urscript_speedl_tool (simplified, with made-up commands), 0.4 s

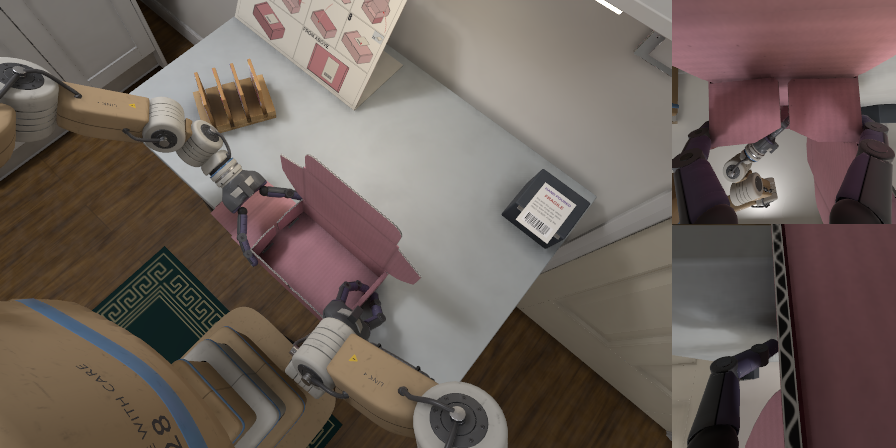R 96 803 144, 44 66 60, -74 -10 66, 4, tips 0 -13 143, 0 8 143. L -76 781 261, 66 47 -59, 66 0 75, 126, tips 0 86 138, 0 -83 139. Base. Camera 1670, 4 94 34, 100 -4 0

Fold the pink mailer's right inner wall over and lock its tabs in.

right: speedl(in_tool([0.000, -0.004, 0.000, -0.06, 0.01, 0.07]), a=5)
right: rq_move(255)
right: set_thumb([0.000, 0.004, 0.002])
right: set_index([0.000, -0.007, -0.002])
left: speedl(in_tool([0.000, 0.000, 0.000, 0.00, 0.00, 0.00]), a=5)
left: rq_move(0)
left: set_thumb([0.000, 0.007, -0.002])
left: set_index([0.000, -0.012, -0.007])
set_base([0.000, 0.000, 0.000])
